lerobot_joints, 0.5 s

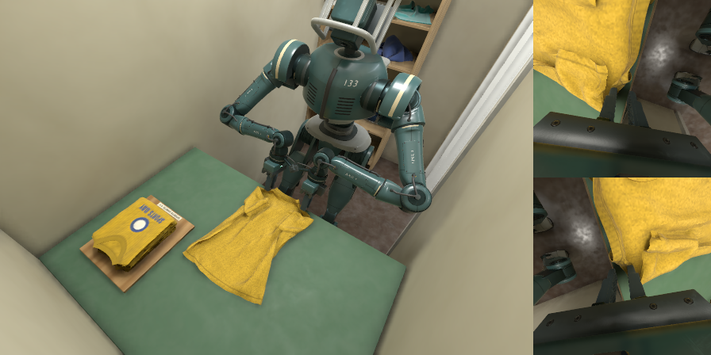R joints 41 30 -73 125 29 -100 -11, 354 -77 805, 34 0 -94, 94 0 34, 20. L joints 52 35 -84 127 36 -94 -3, 350 88 805, 33 -1 -95, -95 0 -33, 19. Torso joints 376. Base. Camera 959 320 1633, -56 -38 -73, -59 81 3
{"right_j1.pos": 40.7, "right_j2.pos": 30.1, "right_j3.pos": -73.4, "right_j4.pos": 125.0, "right_j5.pos": 29.1, "right_j6.pos": -100.4, "right_j7.pos": -10.7, "right_grip.pos": 18, "left_j1.pos": 51.6, "left_j2.pos": 34.6, "left_j3.pos": -84.3, "left_j4.pos": 126.6, "left_j5.pos": 35.8, "left_j6.pos": -93.8, "left_j7.pos": -2.8, "left_grip.pos": 18, "t1.pos": 376.5, "forward.pos": 0.0, "left.pos": 0.0, "turn_left.pos": 0.0}

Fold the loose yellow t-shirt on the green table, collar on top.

{"right_j1.pos": 41.9, "right_j2.pos": 29.4, "right_j3.pos": -74.7, "right_j4.pos": 133.3, "right_j5.pos": 24.4, "right_j6.pos": -107.4, "right_j7.pos": -6.7, "right_grip.pos": 18, "left_j1.pos": 53.9, "left_j2.pos": 34.6, "left_j3.pos": -85.2, "left_j4.pos": 135.1, "left_j5.pos": 32.7, "left_j6.pos": -100.3, "left_j7.pos": 2.1, "left_grip.pos": 18, "t1.pos": 376.3, "forward.pos": 0.1, "left.pos": 0.0, "turn_left.pos": 0.0}
